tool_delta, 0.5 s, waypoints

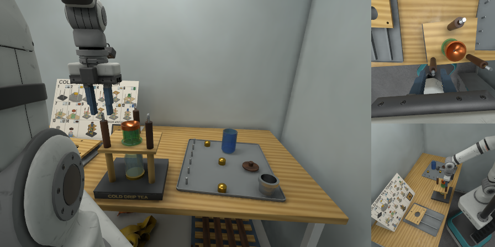R -222 154 483, 1 100 0, 100 -1 -2, 32. Base. Camera 414, 1 37 93, 100 -2 0

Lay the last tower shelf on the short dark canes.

R543437497500499502537 B500500500
